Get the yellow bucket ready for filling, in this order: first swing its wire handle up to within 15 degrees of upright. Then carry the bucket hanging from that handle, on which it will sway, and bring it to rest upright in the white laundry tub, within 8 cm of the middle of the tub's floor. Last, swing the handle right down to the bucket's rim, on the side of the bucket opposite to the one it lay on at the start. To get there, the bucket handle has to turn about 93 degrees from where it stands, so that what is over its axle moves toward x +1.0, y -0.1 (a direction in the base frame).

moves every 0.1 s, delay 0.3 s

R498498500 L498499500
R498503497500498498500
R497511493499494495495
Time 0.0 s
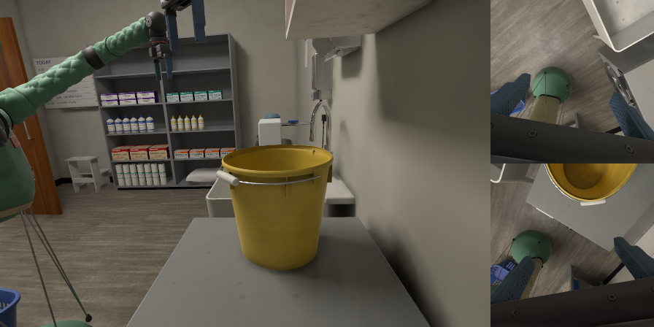C515 R471472408500600500563500423110e371436332 L414480551500600500563500423110e306444614

R497519488499490491500
R498521486499487489496
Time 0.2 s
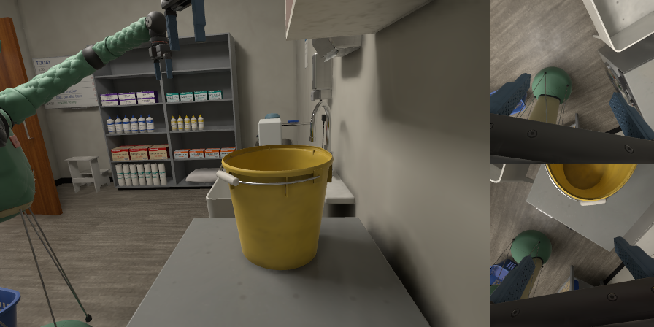C515 R471472408500600500563500423110e371437332 L414480551500600500563500423110e306444614

R498522486498486488500e495526480
R498521488498485487494e492523481 L498498500
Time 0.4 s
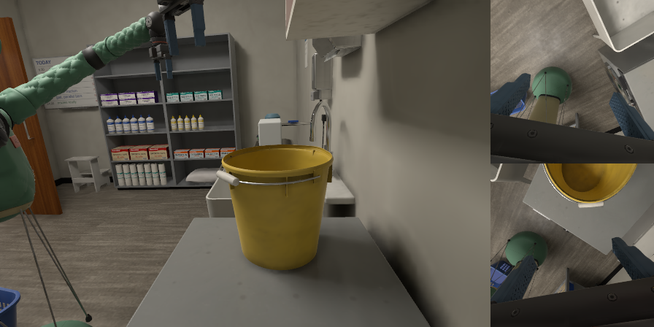C515 R471476407504600499567497426105e370439329 L414480551500600500563500423110e306444614

R498520490498485487500
R499518491498485487494
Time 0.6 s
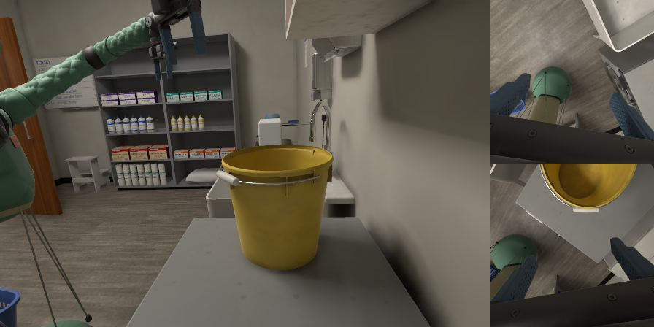C515 R471481403513599500574490433101e368445324 L414480550500600500563500423110e306444614

R500517491498486487500
R500517491498486487495
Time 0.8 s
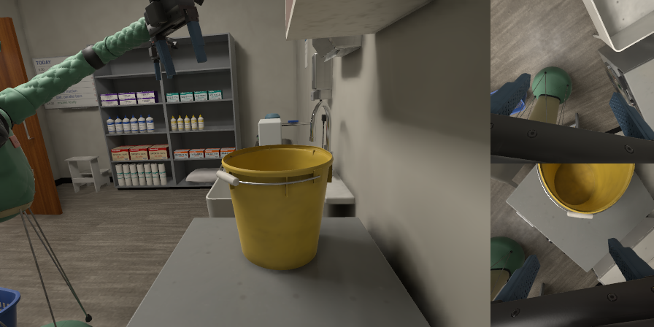C515 R471486401522598500579482442095e365449319 L414480550500600500563500423110e306444614

R499517491498485487500
R499516492498485487494
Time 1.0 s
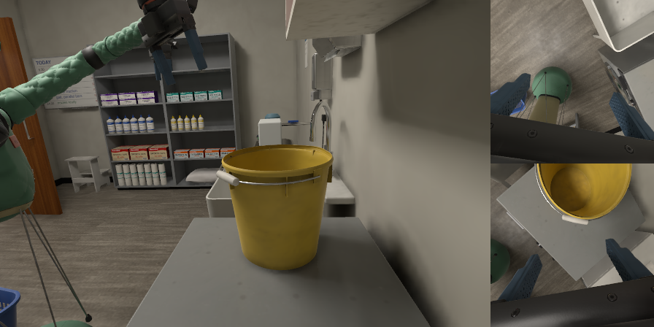C515 R471490399531595501583474451089e362454315 L414480551500600500563500423110e306444614

R499515492498486488500
R500516493498485487494
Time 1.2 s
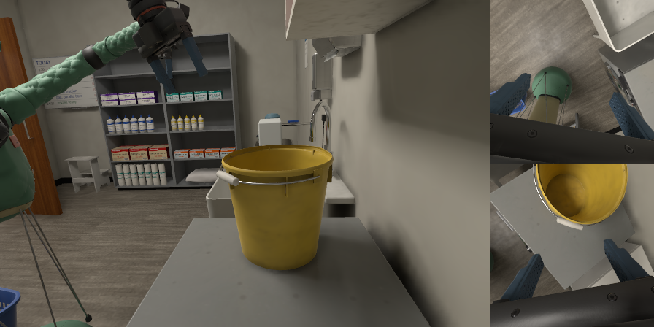C515 R472494397540592503585465460084e357458312 L414480551500600500563500423110e306444614

R500516494499485487500
R500516494499485488495
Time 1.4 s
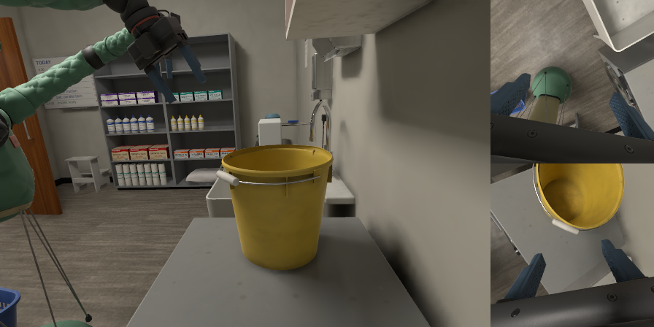C515 R472498395547588507585457470078e353461308 L414480550500600500563500423110e306444614

R500516493498485488500
R500517494498486487496
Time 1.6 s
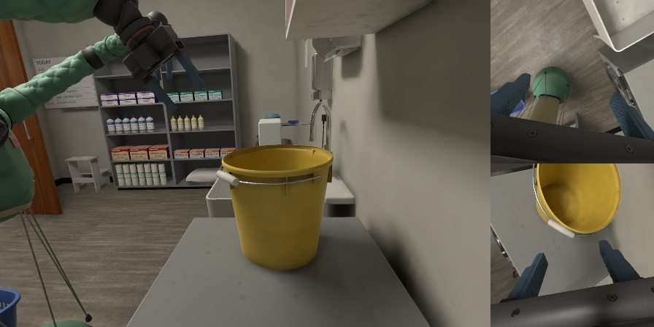C515 R472501394554583511583449480072e348464306 L414480551500600500563500423110e306444614

R500517495499486487500
R499517495499486487497
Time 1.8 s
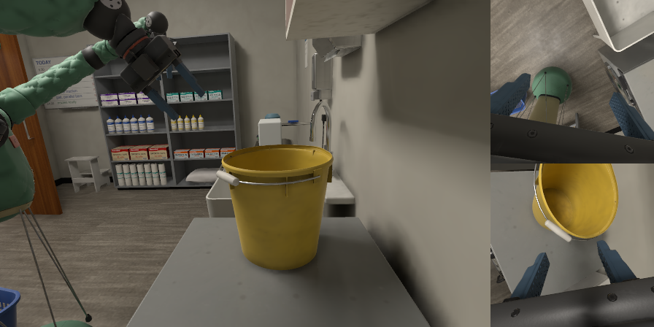C515 R473505393559579517580441489067e343467303 L414480551500600500563500423110e306444614

R500518495498485487500
R500519495498485488500
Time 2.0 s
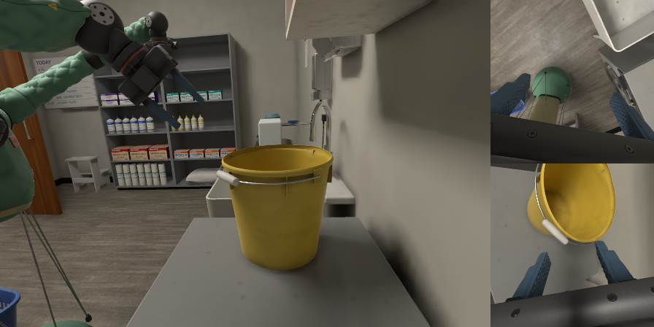C515 R473509391565573522575434498063e339470301 L414480551500600500563500423110e306444614

R502521496498485487500
R503523497499486487500
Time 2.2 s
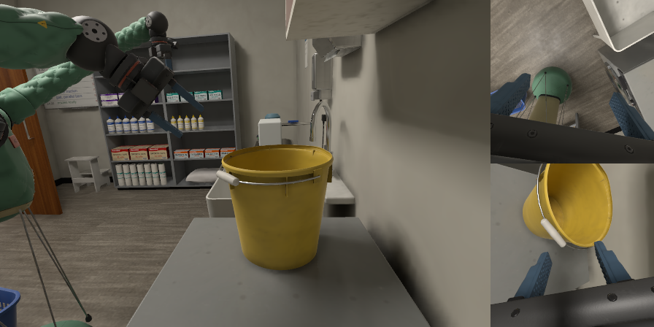C515 R473513390569567528568427507060e335473299 L414480551500600500563500423110e306444614

R504526499499487489500
R506530500499488490497
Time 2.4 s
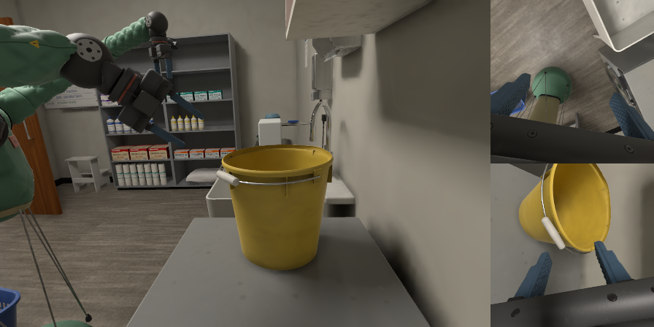C515 R474518389571561535560422515060e332477298 L414480551500600500563500423110e306444614

R507528502499492493497
R506522503499497497497
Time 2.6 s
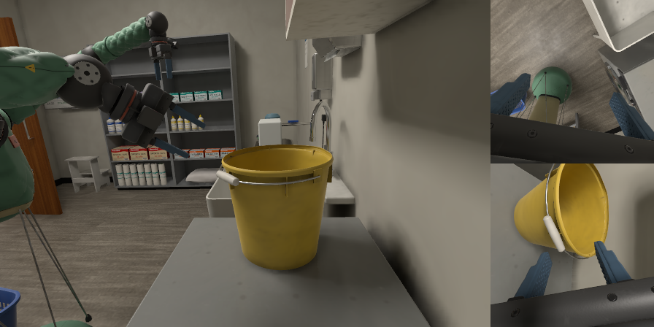C515 R475523389572555541551417522060e330480297 L414480551500600500563500423110e306444614

R504512503
R501504502500500500500
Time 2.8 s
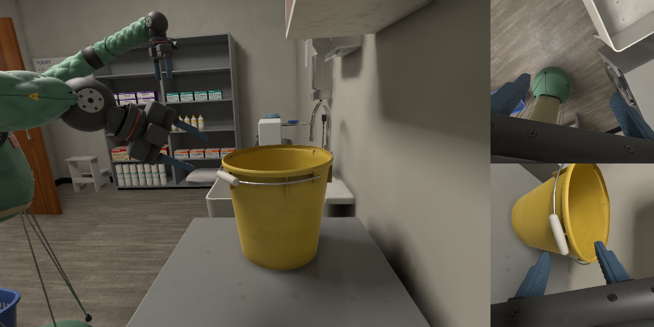C515 R477530389572551547543414526060e330484296 L414480551500600500563500423110e306444614

hold
hold
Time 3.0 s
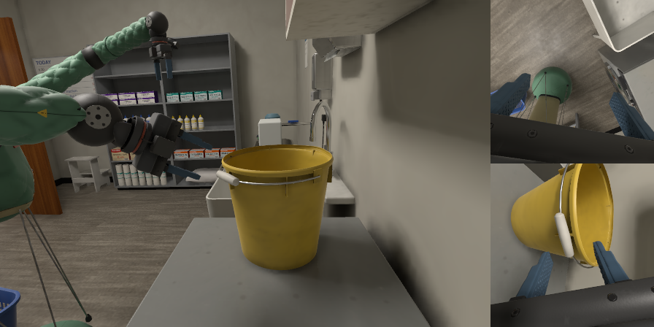C515 R478534389572550548542414527057e332485296 L415480550500600500563500423110e306444614

hold
R498498500
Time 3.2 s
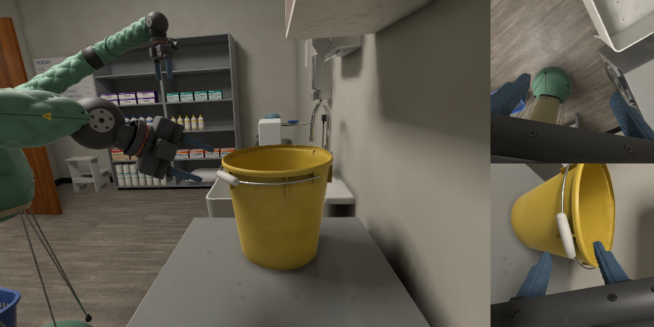C515 R479535390572550548542413527057e333485296 L414480551500600500563500423110e306444614

hold
hold
